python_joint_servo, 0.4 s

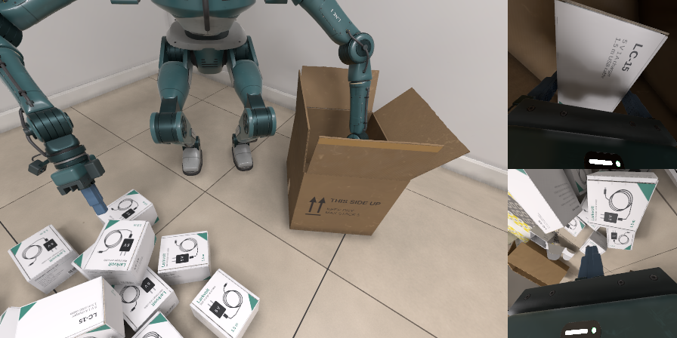R joints 45 60 -76 95 61 -40 -56, 486 -289 372, 39 24 -89, -91 -4 -41, 0. L joints 24 51 -90 47 121 -17 -81, 296 483 130, 17 -8 -98, 76 64 8, 103. Torso joints 20. Camera 891 -6 860, -70 15 -70, 17 99 4
right.servo_j([0.792, 1.052, -1.322, 1.661, 1.068, -0.704, -0.974])
right.gripper.move(0.000)
left.servo_j([0.425, 0.899, -1.565, 0.828, 2.107, -0.300, -1.410])
left.gripper.move(0.103)
torso.move(0.020)

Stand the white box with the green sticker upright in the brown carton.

left.servo_j([0.499, 0.943, -1.779, 1.001, 1.908, -0.048, -1.326])
left.gripper.move(0.093)
